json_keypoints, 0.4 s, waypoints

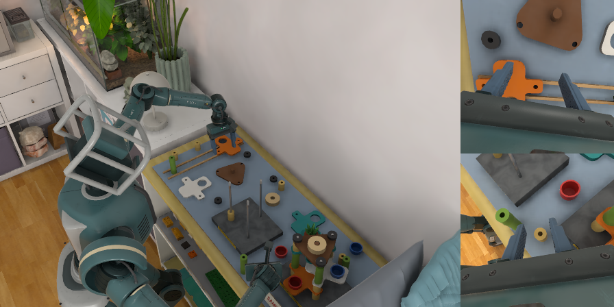R 475 -105 89, 8 70 -71, 99 -11 0, 39. L 458 505 71, 6 -18 -98, -96 -29 0, 76. Base. Camera 250 -1042 1480, 11 73 -68, 98 -18 -3
{"right": {"points": [465.5, -188.7, 173.6, 445.9, -101.2, 88.6, 504.3, -107.9, 88.6]}, "left": {"points": [451.5, 527.0, 189.1, 412.2, 491.0, 71.4, 504.2, 518.9, 71.3]}, "base": [0.0, 0.0, 0.000]}

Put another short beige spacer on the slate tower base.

{"right": {"points": [465.6, -188.7, 173.5, 446.0, -101.2, 88.5, 504.3, -107.8, 88.5]}, "left": {"points": [466.8, 604.4, 181.0, 423.8, 582.4, 61.0, 509.2, 626.7, 61.0]}, "base": [0.1, -0.1, 0.000]}
